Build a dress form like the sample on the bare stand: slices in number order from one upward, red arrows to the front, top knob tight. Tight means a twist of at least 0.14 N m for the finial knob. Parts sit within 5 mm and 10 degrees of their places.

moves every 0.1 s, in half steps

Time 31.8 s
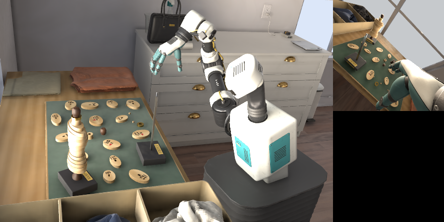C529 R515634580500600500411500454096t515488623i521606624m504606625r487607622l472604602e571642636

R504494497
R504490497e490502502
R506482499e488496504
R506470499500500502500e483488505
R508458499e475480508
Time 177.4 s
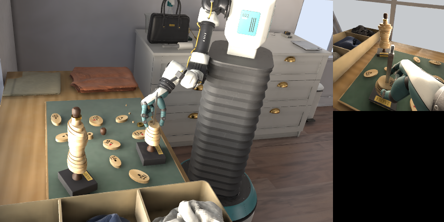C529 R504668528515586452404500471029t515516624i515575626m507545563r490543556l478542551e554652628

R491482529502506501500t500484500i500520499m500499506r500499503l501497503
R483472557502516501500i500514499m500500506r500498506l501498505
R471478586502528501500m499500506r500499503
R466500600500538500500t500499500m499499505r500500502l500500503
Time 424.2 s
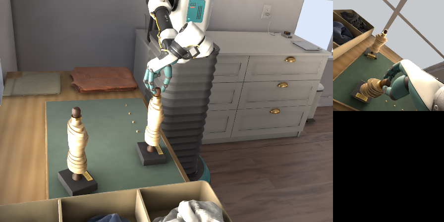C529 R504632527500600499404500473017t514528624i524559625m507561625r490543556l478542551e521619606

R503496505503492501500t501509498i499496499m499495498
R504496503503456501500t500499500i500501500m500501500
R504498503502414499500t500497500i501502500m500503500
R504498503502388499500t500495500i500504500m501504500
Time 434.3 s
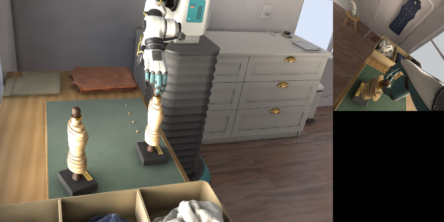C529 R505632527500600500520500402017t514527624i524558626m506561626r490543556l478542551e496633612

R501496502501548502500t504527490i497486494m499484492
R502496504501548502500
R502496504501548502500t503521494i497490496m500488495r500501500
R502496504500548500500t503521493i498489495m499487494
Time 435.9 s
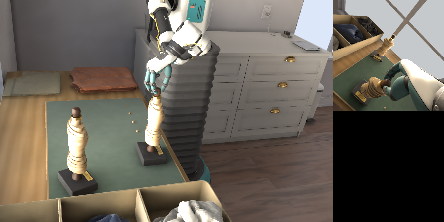C529 R504632527500600500411500455017t512527624i523557625m507561626r490543556l478542551e520623608

R502496504502540499500
R503494505502522499500t508526491i498487495m498482491
R503496505500492500500
Rt511526491
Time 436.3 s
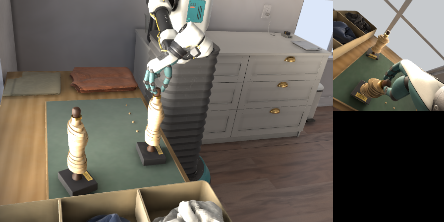C529 R504632527500600500405500468016t510527624i524556625m507561626r490543556l478542551e521620606

hold
R502496504
hold
Rt506518495i498492497m499488495
R503496505t501504499i499498499m500497499
R501496506501488497500t500498500i500502500m500501500
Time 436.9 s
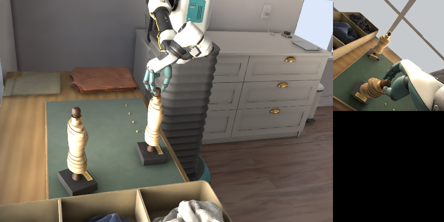C529 R504632527500600500407500464018t512526624i524557625m506562626r490543556l478542551e521621607

R501498506501454497500t500497500i500504500m500503500
R503498505500420500500t500494500i500508500m500508499r500499501l500500501
R503498505500402500500t502493500i501512500m500509499r500498503l501498503
R502496504500398500500t502498500i500512499m500506499r501496504l501497504
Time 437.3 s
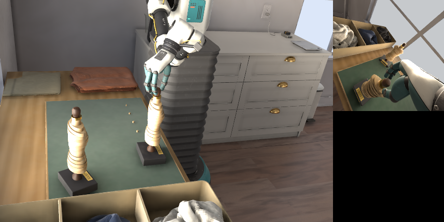C529 R504632527500600501430501428031t512521624i525565625m506569626r490542557l478541552e516628611

R503496501499398498500t503502501i499506500m500501500r500498506l500499504
R503496501497410499500i499501500l500500502
R503496501498444501500i499498501r500500503l500500502
Rr500500502
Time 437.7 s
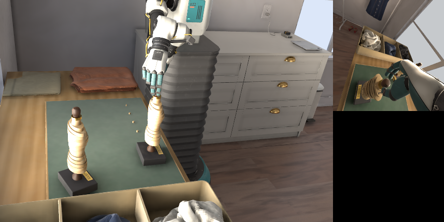C529 R504632527500600500482500402032t515523625i524570625m506570626r490540563l478540556e506633613

Rr500500502l501500502
Rr500500502
Rt500504500i500497500m500497500r500500502l501500503
R500496504t500506500i500494500m500495500
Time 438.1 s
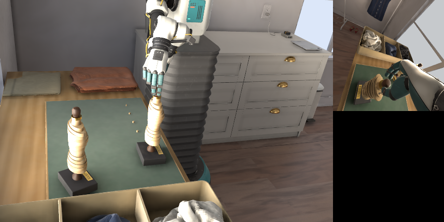C529 R505632527500600500482500402029t515525625i524568626m506569626r490540565l479539559e506633613

Rt500506500i500494500m500494500
Rt500501500i500494500m500494500
Ri500494500m500494500
Ri500494500m500494500
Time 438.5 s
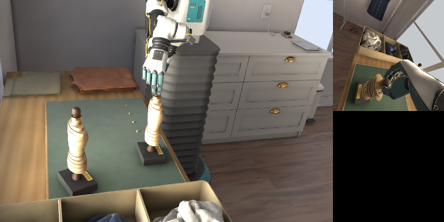C529 R504632527500600500482500402021t515526625i524561626m506562626r490540566l479539560e506633613

R501498502500502500500i500493499m500500499
Rt500512497i499496498m500496498l500500499
Rt502525492i498492496m499491495r500500497l500500497
Rt503530489i497489495m499487494
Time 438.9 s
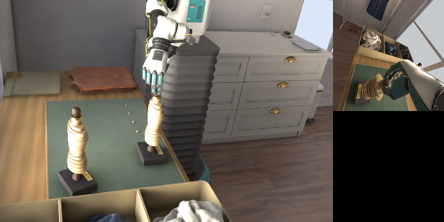C529 R504632527500600500481500402018t515528624i524560625m506561625r490540564l479539558e506633613

Rt502524492i498490496m499489495r500500497
R501496502500508500500i498489496r500500497l501501498
R501496502500516500500l501501498
R501496502500522500500r500500497l501501498
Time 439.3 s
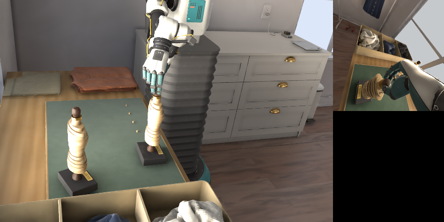C529 R505632527500600501475501403017t514528624i524560625m506561625r490540561l479540555e507633613

R499496503500524500500r500500497l500500498
R499496503500524500500t504525492i498488496m500488495l500500498
R499496503500524500500t505528490i498487495m500486494r500501497l500500498
R499496503500524500500t506531488i497486494m499485493l500501498
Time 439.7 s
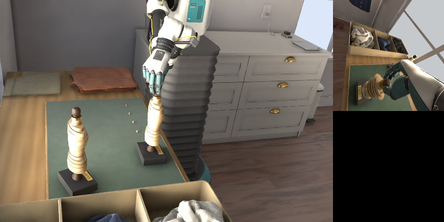C529 R505632527501600501460501409017t512528624i524558625m507562625r490540558l479541553e510632612

R499496503498524501500m499484493l500501498
R499496503498520501500t508531488i497487495r500501499
R499496503500514500500t510531488
R497496504500510500500
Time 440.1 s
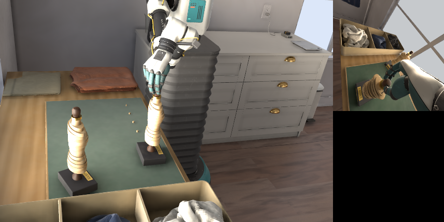C529 R505632527501600500449501414016t510529624i524558625m507562625r490541557l478541551e512631612

R497496504501508502500t512532487m498483492r499502499
R499496503501510502500
R499496503500510500500
R499496503500508500500
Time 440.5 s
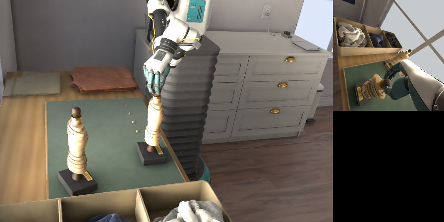C529 R505632527501600500445501417016t510529624i524558625m507562625r490543556l478542551e514631612

R497496504500508500500t513532487
R497496504500510500500
R501496502500498500500
hold
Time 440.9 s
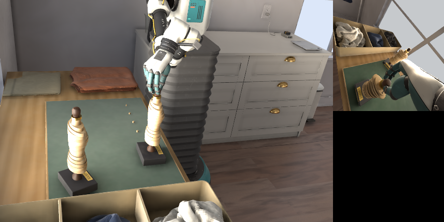C529 R505632527501600501443501418016t511529624i524558625m507562625r490543556l478542551e514630612

Rt514532487i497487495
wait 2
Rt511525492i497490496m499487494
R502496504498502501500t504509498i499496499m500496498
Rt500499500i500501500m500501500
Rt500497500i500503500m500503500
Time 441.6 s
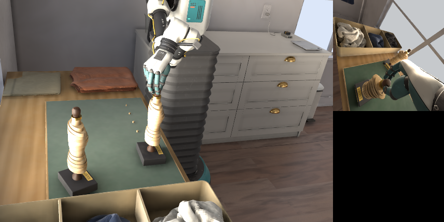C529 R505632527500600500444500417018t511528624i524559625m507562625r490543556l478542551e514631612

Rt501495500i500505500m500505500
Rt503485499i501518499m500516499r500500503l500499502
Rt503481500i499524500m500520500r500499503l501498505
R502490504500498500500t502487500i499520500r500498507l500499504
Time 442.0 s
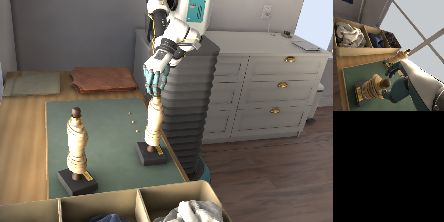C529 R504632527500600500444500417038t513518624i525570625m507573625r490543557l478541552e514631612

R498460505499490498500i499509500r500499504
R488432512498480496500t501500500r500500504l500500502
R457438531496468495500r500500502
R426470553497462495500r500500502
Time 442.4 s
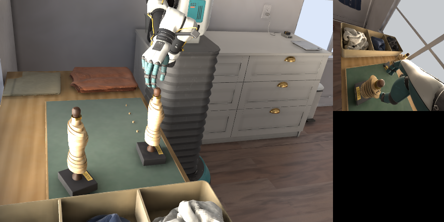C529 R502623529502600499454500411060t515509624i524584625m507585625r490541563l478540557e509629610

R402494560498464496500r500500502l500500502
R398498555499470498500r500500502
R400496550501476502500
R409490550502482504500r500499501l501500501
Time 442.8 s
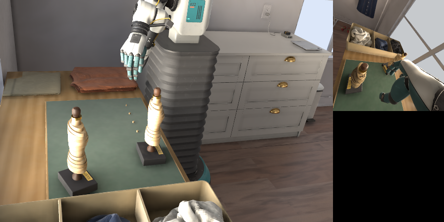C529 R482623541503600499474499403060t515509624i524584625m507585625r490541565l478540559e478634617

R428490552502488504500
R446492555502494504500
R462496549502496504500l500499501
R473496535
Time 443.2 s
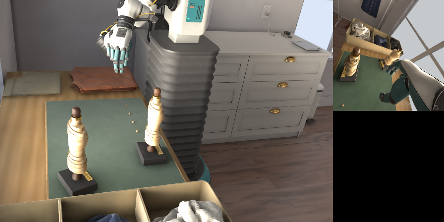C529 R470622551500600500480500402060t515509624i524584625m507585625r490540566l479540559e447625631

R485498520
hold
hold
R504496498
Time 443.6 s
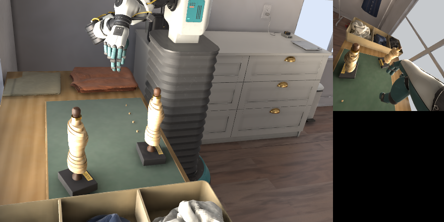C529 R468622554500600500481500402060t515509624i524584625m507585625r490540566l478539560e437617637

hold
hold
hold
hold
hold
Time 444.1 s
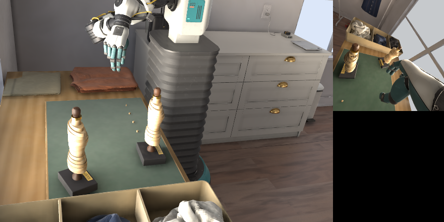C529 R468622554500600500481500402060t515509624i524584625m507585625r490540566l478539560e436616637

R505498497
hold
hold
hold
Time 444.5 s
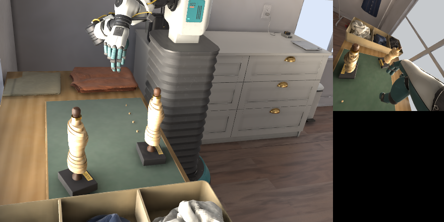C529 R468622553500600500480500402060t515509624i524584625m507585625r490540566l478539560e438617636

hold
hold
hold
hold
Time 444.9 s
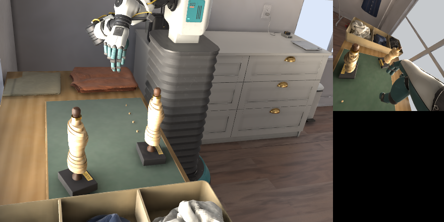C529 R468622554500600500481500402060t515509624i524584625m507585625r490540566l478539560e438617636

hold
hold
hold
hold
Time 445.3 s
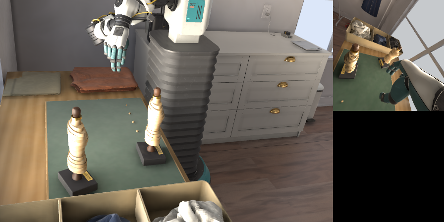C529 R468622554500600500481500402060t515509624i524584625m507585625r490540566l478539560e438617636

done
